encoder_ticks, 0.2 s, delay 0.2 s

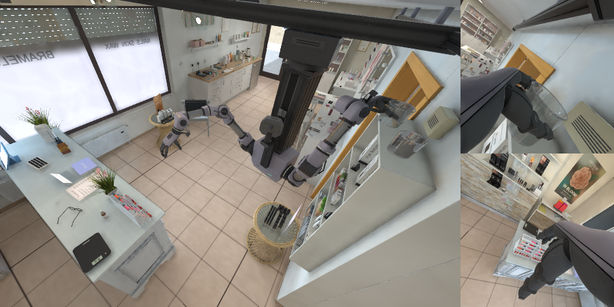R joints -22 146 66 -21 52 163, 592 -425 598, 0 0 -100, 100 0 0, 96, tips 15 -12 123, 26 105 124, 5 106 125, -16 106 122, -40 102 103. L joints 145 11 61 -136 -69 67, -94 426 1078, -32 93 -18, 94 30 -14, 90, tips 13 5 124, 26 -103 125, 5 -98 126, -15 -97 121, -38 -94 107. Torso joints 786. Base. Camera 922 416 1401, -53 -50 -68, -73 68 7
1797,3711,2801,1807,2643,3908,96,15,-12,123,26,105,124,5,106,125,-16,106,122,-40,102,103,3696,2176,2741,505,1268,2812,90,13,5,124,26,-103,125,5,-98,126,-15,-97,121,-38,-94,107,786,0,0,2048

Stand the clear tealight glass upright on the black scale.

1797,3711,2801,1807,2642,3908,96,15,-12,123,26,105,124,5,106,125,-16,106,122,-40,102,103,3671,2096,2754,444,1232,2787,75,18,-32,124,24,-83,130,5,-86,126,-15,-97,121,-39,-96,107,786,0,0,2048
